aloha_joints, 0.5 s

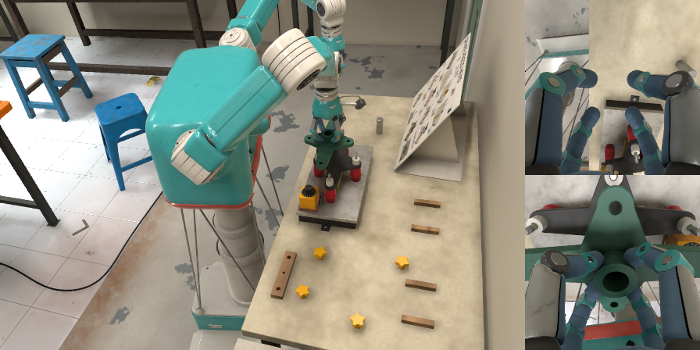R joints 136 30 -108 109 -49 56 49, 329 -5 196, 1 0 -100, -83 -56 0, 30, tips 0 -20 122, 23 0 123, 0 24 122, -20 0 121. L joints 103 93 -87 130 -69 85 96, 338 323 211, -1 0 -100, 77 63 -1, 41, tips 0 27 123, 27 0 123, 0 -27 123, -27 0 123. Torso joints 395. Base. Camera 361 -1049 983, -17 74 -66, 99 11 -13
[1.802, 1.616, -1.512, 2.269, -1.200, 1.476, 1.671, 0.32, 0.000, 0.027, 0.123, 0.027, 0.000, 0.123, 0.000, -0.027, 0.123, -0.027, 0.000, 0.123, 2.379, 0.525, -1.884, 1.910, -0.847, 0.976, 0.858, 0.24, 0.000, -0.020, 0.122, 0.023, 0.000, 0.123, 0.000, 0.024, 0.122, -0.020, 0.000, 0.121, 0.395, 0.000, 0.000, 0.000]

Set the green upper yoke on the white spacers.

[1.803, 1.616, -1.512, 2.271, -1.200, 1.476, 1.672, 0.33, 0.000, 0.027, 0.124, 0.028, 0.000, 0.123, 0.000, -0.027, 0.123, -0.027, 0.000, 0.123, 2.371, 0.485, -1.921, 1.876, -0.889, 0.967, 0.870, 0.12, 0.001, 0.011, 0.101, -0.022, 0.002, 0.084, 0.002, -0.020, 0.084, 0.018, 0.002, 0.090, 0.395, 0.000, 0.000, 0.000]
